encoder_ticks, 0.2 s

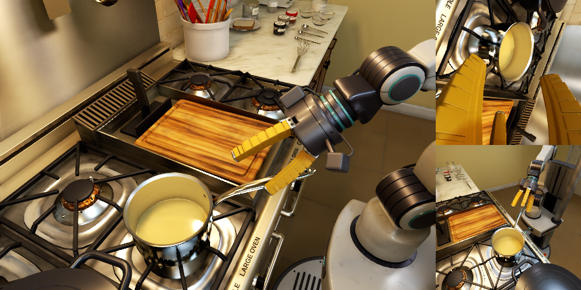R joints -32 -23 125 27 73, 358 190 196, 65 41 -64, 36 58 73, 76. Torso joints 401. Camera 252 526 554, 34 -66 -67, -90 -45 -1
1680,1792,3474,2359,2876,76,401

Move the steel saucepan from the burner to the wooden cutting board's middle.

1684,1798,3501,2330,2892,76,401
